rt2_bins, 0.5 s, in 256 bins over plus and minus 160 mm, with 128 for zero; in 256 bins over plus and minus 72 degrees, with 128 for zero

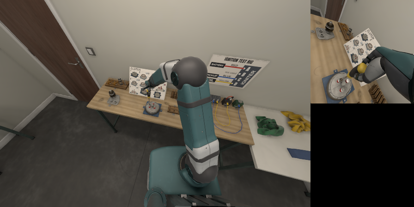R 603 241 285, -1 3 -100, 94 34 0, 16, tips 15 24 124, 15 66 125, 6 44 64. Base. Head 1 54. Camera 13 174 925, 59 1 -81, 2 -100 0

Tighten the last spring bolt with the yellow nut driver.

0 138 118 135 128 128 125 252 127 130 128 128 127 128 128 129 128 128 128 128 128 128
